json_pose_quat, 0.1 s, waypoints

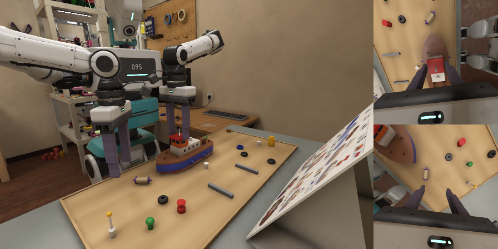R 400 -244 919, 0 0 -100, 64 -77 0, 70. L 400 -21 944, 0 0 -100, -100 0 0, 57. Base. Camera 837 -449 1161, -65 70 -29, 74 67 -3
{"right": {"position": [0.400, -0.244, 0.919], "rotation": [0.001, 0.941, 0.338, 0.000], "gripper": 0.070}, "left": {"position": [0.400, -0.021, 0.944], "rotation": [0.001, -0.708, 0.706, 0.002], "gripper": 0.057}, "base": [0.000, 0.000, 0.000]}

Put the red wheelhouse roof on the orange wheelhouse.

{"right": {"position": [0.400, -0.243, 0.919], "rotation": [0.001, 0.942, 0.335, -0.002]}, "left": {"gripper": 0.066}}
